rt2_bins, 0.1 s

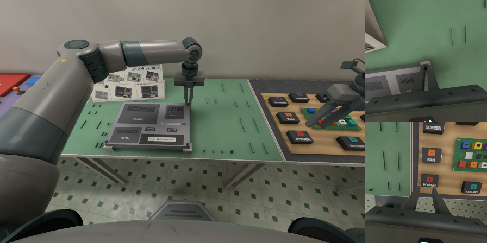R 454 -507 138, 0 0 -100, -10 -100 0, 40. L 638 -15 67, 0 0 -100, -1 -100 0, 9. Base. Camera 131 0 545, 62 2 -78, 3 -100 0

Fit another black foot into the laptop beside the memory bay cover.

0 128 128 128 128 128 128 175 128 128 127 128 128 128 255 128 128 128
